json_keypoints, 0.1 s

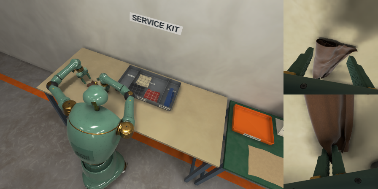R 496 147 21, 0 2 -100, 100 -6 0, 7. L 532 370 61, -3 -40 -92, 100 -7 0, 70. Base. Camera -351 -469 1287, 60 17 -78, 36 -93 7
{"right": {"points": [496.2, 144.6, 140.5, 482.9, 148.2, 20.6, 510.0, 146.6, 20.6]}, "left": {"points": [535.6, 418.2, 171.1, 577.0, 367.1, 61.2, 487.6, 373.2, 61.2]}, "base": [0.0, 0.0, 0.000]}

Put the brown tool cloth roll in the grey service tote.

{"right": {"points": [496.4, 139.1, 147.1, 483.2, 148.5, 27.5, 510.5, 146.9, 27.4]}, "left": {"points": [528.9, 398.7, 171.0, 570.0, 347.8, 60.9, 480.6, 354.0, 61.1]}, "base": [0.0, 0.1, 0.000]}
